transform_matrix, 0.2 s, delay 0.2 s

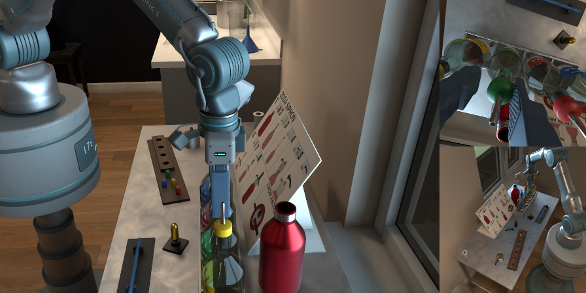R 556 -387 266, 0 1 -100, -8 100 1, 42. Base. Camera 581 -978 707, -4 87 -50, 100 3 -1
matrix: -0.997 -0.075 -0.004 0.556 -0.075 0.997 0.006 -0.387 0.003 0.007 -1.000 0.266; gripper: 0.042
base: 0.000 0.000 0.000

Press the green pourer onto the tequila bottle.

matrix: -0.997 -0.076 -0.004 0.556 -0.076 0.997 0.007 -0.383 0.003 0.007 -1.000 0.275
